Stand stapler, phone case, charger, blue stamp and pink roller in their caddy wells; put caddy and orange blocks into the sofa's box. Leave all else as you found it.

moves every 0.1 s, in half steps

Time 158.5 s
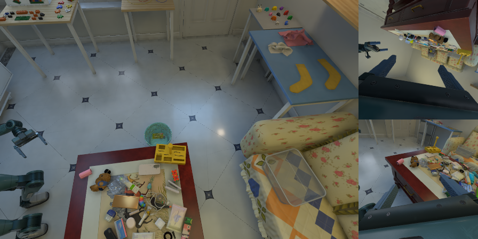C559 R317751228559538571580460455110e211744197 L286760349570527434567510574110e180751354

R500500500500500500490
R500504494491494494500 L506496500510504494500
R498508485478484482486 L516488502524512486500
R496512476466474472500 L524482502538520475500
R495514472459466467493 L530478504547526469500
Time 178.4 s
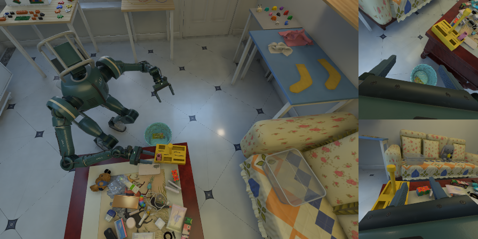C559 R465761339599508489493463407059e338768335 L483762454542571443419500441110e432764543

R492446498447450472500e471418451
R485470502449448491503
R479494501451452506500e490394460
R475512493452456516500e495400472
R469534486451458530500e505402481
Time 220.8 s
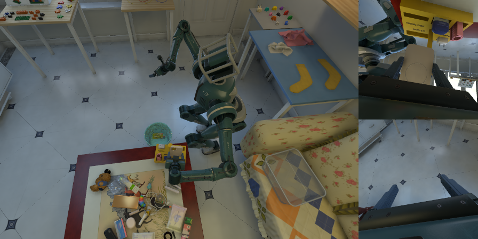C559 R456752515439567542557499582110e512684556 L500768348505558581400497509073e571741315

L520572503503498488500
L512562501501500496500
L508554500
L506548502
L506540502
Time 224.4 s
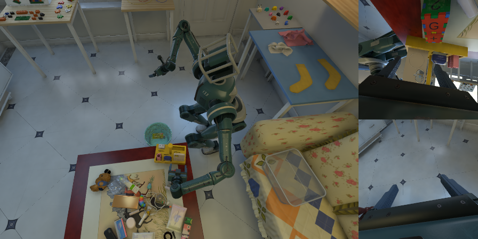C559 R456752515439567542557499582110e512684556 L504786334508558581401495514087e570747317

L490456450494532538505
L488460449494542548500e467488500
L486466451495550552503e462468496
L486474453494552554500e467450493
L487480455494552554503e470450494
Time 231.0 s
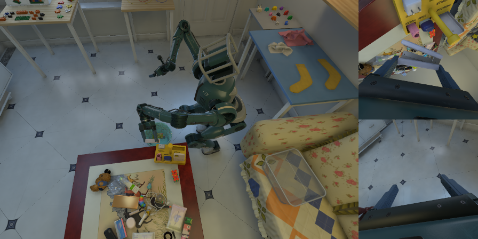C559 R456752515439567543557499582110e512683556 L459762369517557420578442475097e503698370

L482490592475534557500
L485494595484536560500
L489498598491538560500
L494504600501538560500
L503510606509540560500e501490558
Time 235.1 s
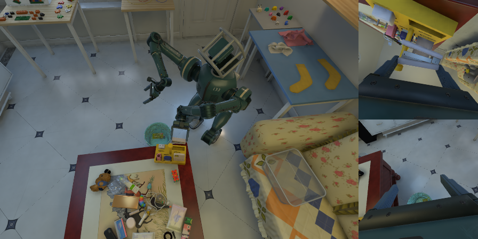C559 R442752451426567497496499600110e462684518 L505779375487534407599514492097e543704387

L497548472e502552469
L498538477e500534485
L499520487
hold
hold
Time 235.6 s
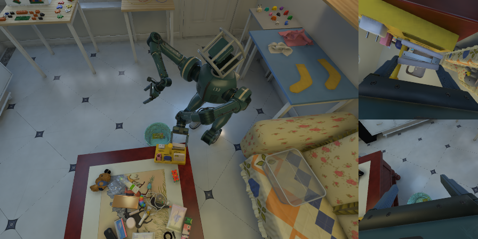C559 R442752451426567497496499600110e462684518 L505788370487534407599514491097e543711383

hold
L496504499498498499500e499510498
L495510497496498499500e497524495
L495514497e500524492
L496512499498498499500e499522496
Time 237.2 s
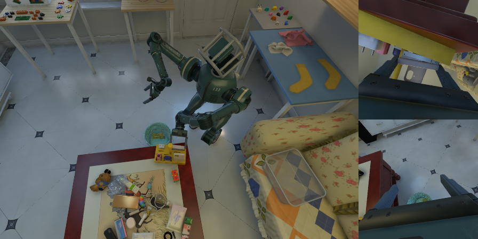C559 R442752451426567497496499600110e462683518 L504796370489533406599513493097e543722382

hold
hold
hold
L501492513
L505476536
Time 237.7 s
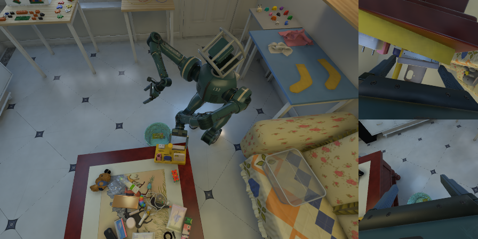C559 R442752451426567497496499600110e462684518 L504795371489533406599513493110e543722382

L506460549502502501500
L502446546503502503500
L492448531510506511497
L476460512519514522500
L463466501529524530500
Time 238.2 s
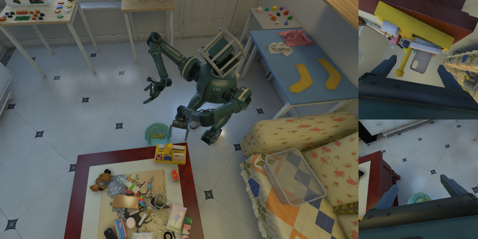C559 R442752451426567497496499600110e462684518 L502783380480539410597522488107e545713381

L452460502537530541500
L445450504539534548496
L441440505539540549500
L443430504536544553500e590472435
L448420503531546554500
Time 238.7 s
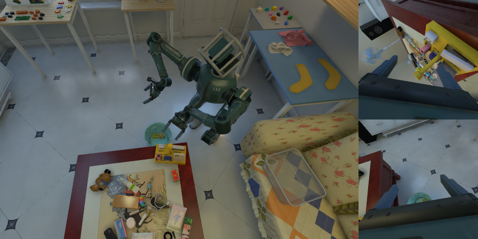C559 R442752451426567497496500600110e462683518 L487768381434547441570567475103e564703364

L452412500525548554496
L462404494517552554500
L476398490505556553500
L488396482493558550500
L503414474481554541495e599560468
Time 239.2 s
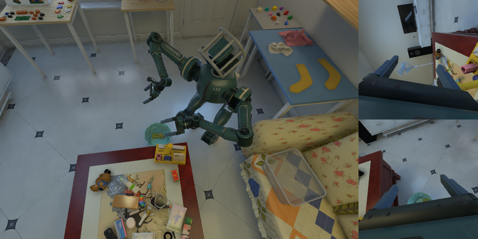C559 R442752451426567497496500600110e462683518 L478742380401510489514592462099e593710349

L516444469470546527500
L520462470464540518500
L525486461459532508500
L528512449452524496500
L530528440448518486500e538580506
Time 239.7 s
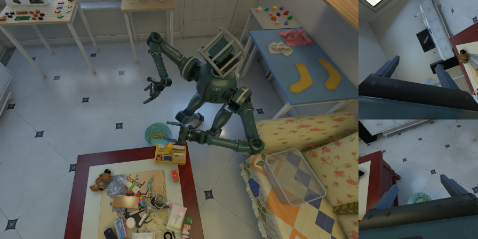C559 R442752451426567497496500600110e462683518 L483733372402499521486576437094e612732346

L533548428443512475497e532526504
L538566419439506465497e527484501
L540580409443496458500
L541590405450490456500
L541592405458484456500
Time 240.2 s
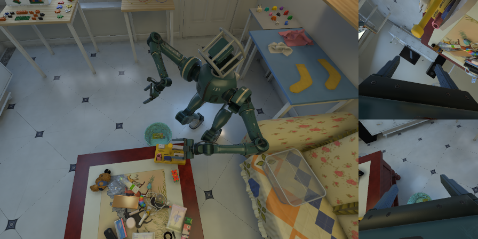C559 R442752451426567497496500600110e462684518 L495752347411544514501532405091e619730346

L540596409464480457500
L536596417467480460500
L529596427474480466500
L516590448483486479500
L500586469492492490500e476516498
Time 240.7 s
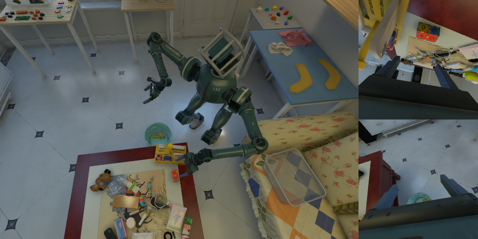C559 R442752451426567497496499600110e462684518 L503776327429569486522503402091e616728346

L490578483
L488562491
L493538496498500499500
hold
L500500500500500500500
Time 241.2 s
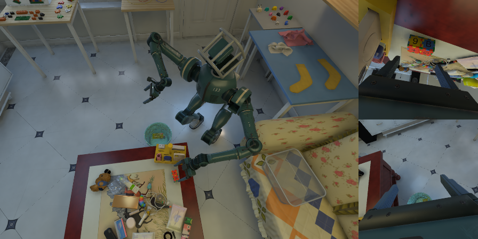C559 R442752451426567497496500600110e462684518 L501792324432571483524500403091e611732345

hold
hold
L490522497
L481544495500498500500
L481552495
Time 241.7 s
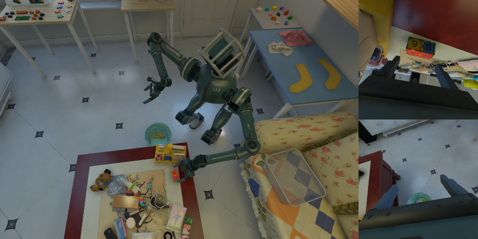C559 R442752451426567497496499600110e462684518 L499796323432571483524500403091e608735346

L485544496499498502500
L488538497
L492532498
L496526499
L500524500
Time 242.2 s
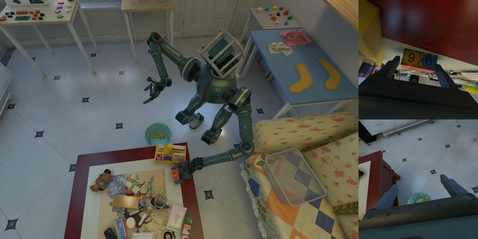C559 R442752451426567497496499600110e462684518 L497806322431570482525500403091e603740347

L500514500
hold
L500500500
L500502500500500500467
hold
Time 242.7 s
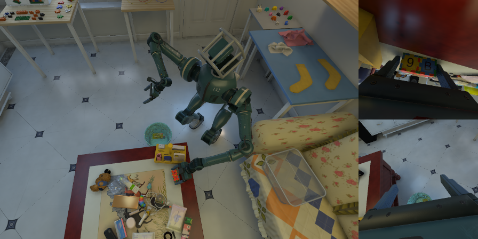C559 R442752451426567497496499600110e462684518 L497808322431570482525500403091e603741347

L500500500
hold
hold
hold
hold
hold
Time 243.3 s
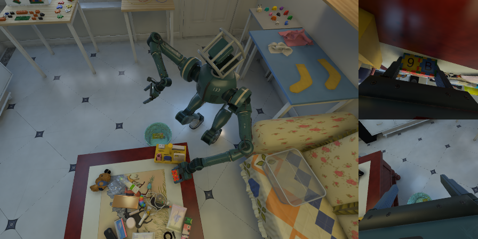C559 R442752451426567497496499600110e462684518 L497808322431570482525500403074e603741347

hold
hold
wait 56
L502468501
L512438501e524462494
L544422505500496500500
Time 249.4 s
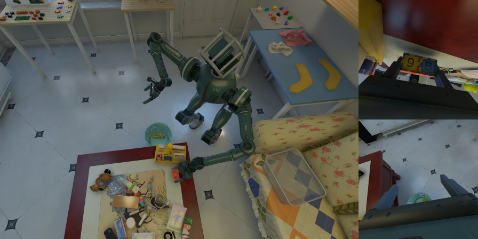C559 R442752451426567497496499600110e462684518 L498802322431570482525500403073e605737346

L578426510502490501500
L599430507502480501500
L606434505501470498500
L613440503501460498500
L618444500500454500500
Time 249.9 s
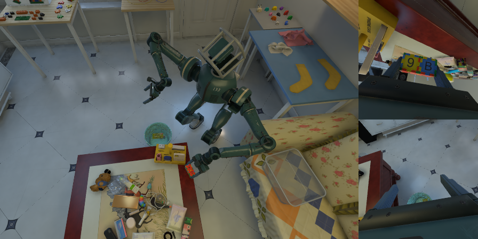C559 R442752451426567497496499600110e462684518 L524783324437570467546500411073e632730349

L623452497500448500500
L626456494502442501500
L630460493502436501500
L632466493501434498500
L634472494501430498500
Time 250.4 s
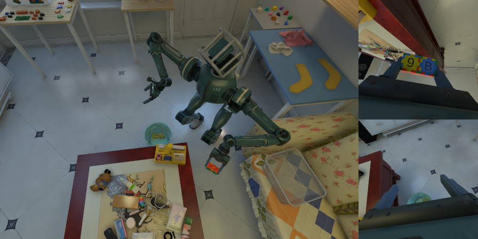C559 R442752451426567497496499600110e462684518 L558771323463570439586500448073e654728360

L638476493502426499500
L640480493502424501500
L642484496500422500500
L644488496501420498500
L643492498502420499500
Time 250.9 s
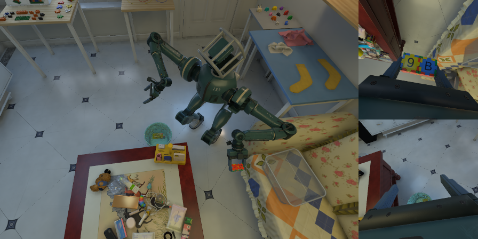C559 R442752451426567497496499600110e462684518 L596765322511570430599501517073e665727370

L642494502502420499500
Re500498500 L642496504502420499500e525506529
L641498506501420498500
L639500507500422500500
L638502509502426501500
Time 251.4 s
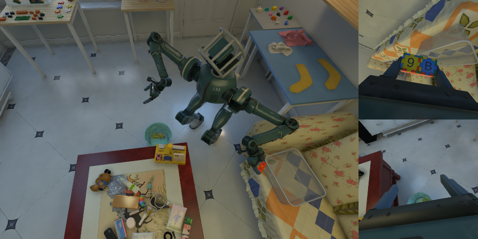C559 R442752451426567497496499600110e462683518 L634764323555571456562501579073e672728379

Re500498500 L636500511502428501500e522484535
L633502512501432498500e517474531
L629502513501436498500e515474529
L629502513500442500500e515468531
L626500515500448500500e509454527
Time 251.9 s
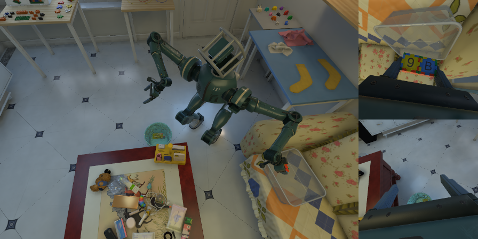C559 R442752451426567497496499600110e462683518 L670764326570571497504500600073e677722388

L622498515500454500500e503448519
L614496513500462500500e498444516
L603496510498476499500
L591496509498490499500
L580496511
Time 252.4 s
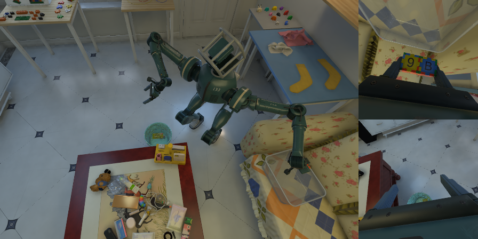C559 R442752451426567497496499600110e462683518 L700763330568571518474500597073e678711393

L568496510
L540498504
hold
hold
hold
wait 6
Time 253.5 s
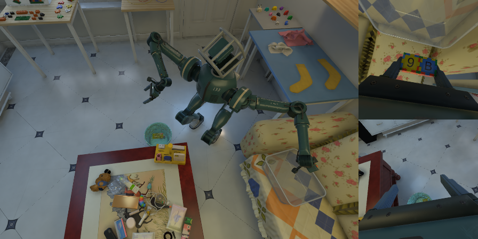C559 R442752451426567497496499600110e462683518 L710763331568571518475500597073e679709395

hold
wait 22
L511532513
L522566526501500498500
L525578531
L523576531
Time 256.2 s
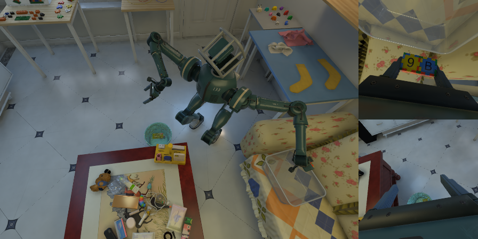C559 R442752451426567497496499600110e462683518 L714776337569570518475500597073e679710397

L521580528500498500500e504516501
L516584525
L512588518
L509588513
L503592505
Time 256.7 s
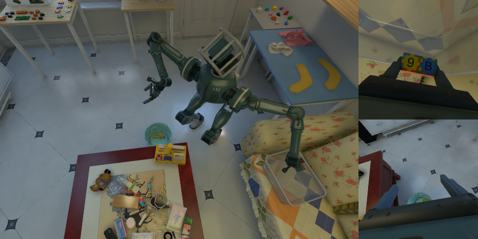C559 R442752451426567497496500600110e462683518 L718798342569570519474500597073e679715393

L500594500
L500592500
L498584499
L498564499
L498546499
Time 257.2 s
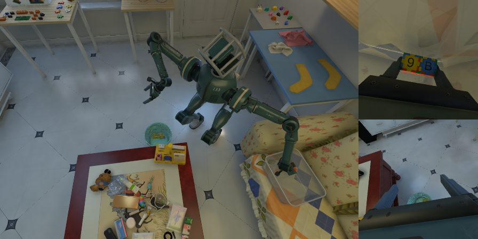C559 R442752451426567497496499600110e462683518 L718822342569570518474500597073e672724379

L500532500
L498526499502500501500
L500514500
L500504500
hold
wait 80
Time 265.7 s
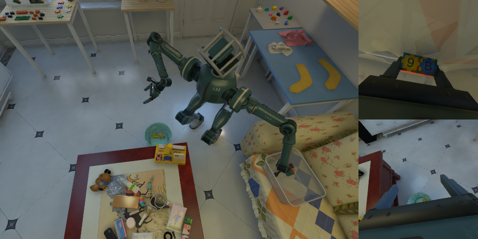C559 R442752451426567497496499600110e462683518 L718826342569570519474499597073e669727374

hold
hold
L498502499499500502514
hold
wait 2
L502486501
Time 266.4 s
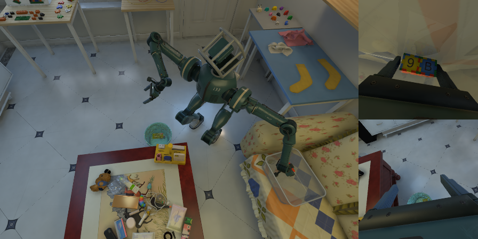C559 R442752451426567497496499600110e462683518 L718826342569570519474499597087e669727375

L502456501
L500426500
L496408499e536460561
L492396498e533462564
L492390498e525462560
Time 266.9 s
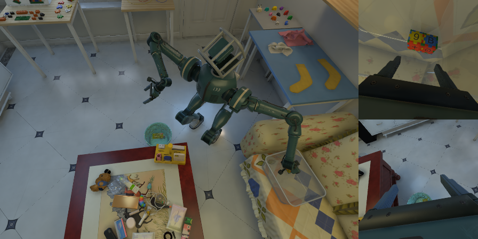C559 R442752451426567497496499600110e462683518 L717806342568571519474500597087e677718388

L480396489501502498497e516468548
L455418474501508498500
L428444460501518498496
L406466455501536498500
L390480455500550500496
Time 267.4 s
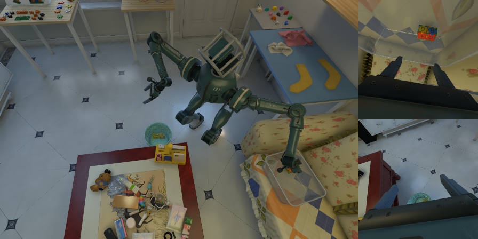C559 R442752451426567497496499600110e462683518 L702787334571570508489500599080e679712394

L382484461500554500500
L380484469500556500497e500500500
L379484474500560500500e500504500
L377484480500560500500
L374484483500560500500
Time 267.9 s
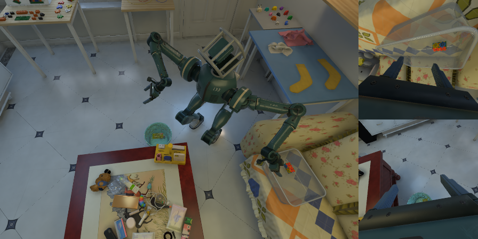C559 R442752451426567497496499600110e462683518 L669782326565570470542500591073e678711393

L373484487500560500495
L372484491500560500500
L371484495500560500497
L372484498500560500500
L371484501500560500500
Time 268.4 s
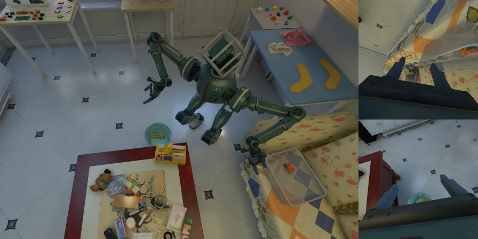C559 R442752451426567497496499600110e462683518 L633778324538570440585500553065e676713388

L370484505500560500500
L369484509499560502495
L369484511501560502500
L370482514500558500497
L371484520500558500500
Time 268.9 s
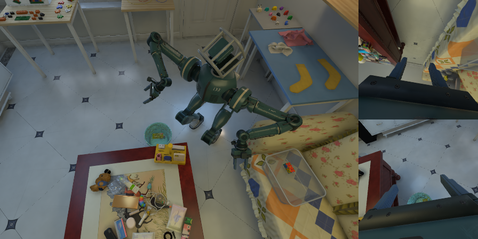C559 R442752451426567497496499600110e462683518 L597773326500571429600500499057e671719377

L370484524500558500500
L371484526500558500500
L373484529500558500500
L374482531499558502500
L375482535501556502500e440528451
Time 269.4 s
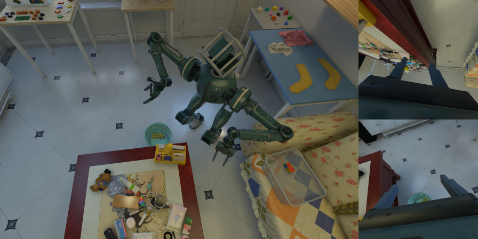C559 R442752451426567497496499600110e462683518 L562769334462571440585500447057e658730363

L376484540502554501500
L377482542500554500500
L380484547500552500500
L383484552499550502500
L388484555499548502500
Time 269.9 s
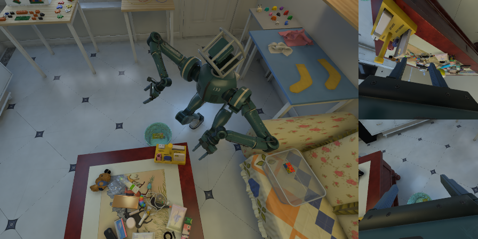C559 R442752451426567497496499600110e462683518 L528764346439571466548500412057e635738351

L398484558500540500500
L408486559500530500500e406504481
L423490556500518500500
L437492550
L457494536
